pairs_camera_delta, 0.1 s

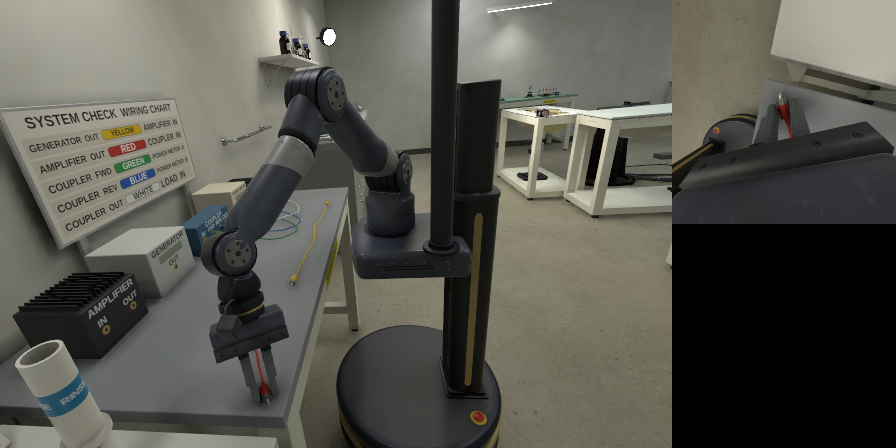R -115 263 523, 23 97 7, -91 24 -33, 19. Base. Camera 444, -10 -92 -38

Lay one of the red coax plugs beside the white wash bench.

position x=+0 y=+0 z=+0 grip=+9 | base forward=+0 left=+0 turn_left=+0.0
